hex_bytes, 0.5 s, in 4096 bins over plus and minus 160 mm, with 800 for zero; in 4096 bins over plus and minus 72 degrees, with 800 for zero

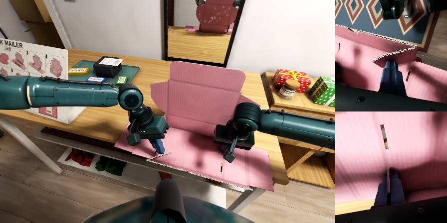R 207 497 307, 3 99 17, -97 -1 25, 3. L -23 451 277, 37 91 -20, -87 41 27, 0. Base. Head 0 45. Camera 1313, 0 70 71, 100 0 0

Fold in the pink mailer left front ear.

800800800800800800FF597A88350989E78768EC1A800800800800800
